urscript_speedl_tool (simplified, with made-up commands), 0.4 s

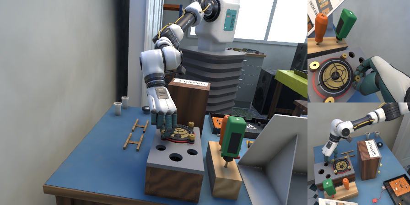R 55 319 577, 0 100 0, 37 0 -93, 16, tips 15 31 125, 24 62 125, 7 62 125, -10 40 66, -21 39 59. Base. Camera 456, 2 36 93, 100 -7 0

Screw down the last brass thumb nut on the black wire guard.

speedl(in_tool([0.001, 0.000, 0.001, 0.00, 0.01, 0.66]), a=5)
rq_move(255)
set_thumb([0.002, 0.019, -0.005])
set_index([-0.002, -0.010, -0.002])
set_middle([0.000, -0.008, -0.002])
set_ring([0.001, 0.002, -0.005])
set_little([0.000, 0.002, -0.005])
set_base([0.000, 0.000, 0.000])
